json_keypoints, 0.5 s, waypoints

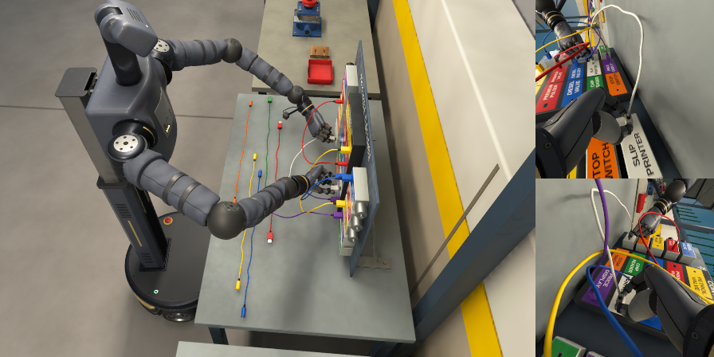R 662 -109 140, 86 -7 -51, 8 100 -1, 5, tips 17 32 124, 16 59 125, 6 45 62, -11 43 56, -22 41 51. L 698 192 78, 81 -9 -57, 10 100 -2, 4, tips 14 -34 123, 16 -61 125, 7 -45 62, -11 -43 56, -22 -41 50. Base. Camera 435 -960 1260, 0 62 -78, 100 -1 0
{"right": {"points": [559.3, -100.5, 201.2, 661.0, -121.7, 139.8, 662.9, -97.0, 139.5], "thumb": [17.0, 32.1, 124.4], "index": [16.0, 59.1, 125.1], "middle": [6.1, 44.7, 62.4], "ring": [-10.6, 43.3, 56.0], "little": [-21.8, 41.4, 50.9]}, "left": {"points": [600.5, 202.1, 146.9, 699.3, 203.5, 77.7, 697.0, 179.5, 78.1], "thumb": [14.2, -33.5, 123.4], "index": [16.0, -60.6, 125.3], "middle": [6.7, -44.7, 62.5], "ring": [-10.6, -42.6, 55.6], "little": [-22.3, -41.4, 50.5]}, "base": [0.0, 0.0, 0.000]}

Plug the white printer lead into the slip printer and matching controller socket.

{"right": {"points": [560.5, -100.7, 201.2, 662.3, -120.9, 140.2, 664.2, -101.0, 140.0], "thumb": [19.6, 67.4, 107.4], "index": [23.0, 24.7, 106.3], "middle": [6.1, 44.7, 62.3], "ring": [-10.8, 43.5, 55.4], "little": [-21.2, 41.0, 50.8]}, "left": {"points": [608.4, 202.8, 144.6, 707.1, 202.9, 75.6, 705.3, 183.0, 75.9], "thumb": [17.0, -64.6, 109.4], "index": [22.6, -25.2, 106.3], "middle": [6.6, -44.8, 62.4], "ring": [-10.8, -42.8, 55.4], "little": [-21.9, -41.4, 50.4]}}
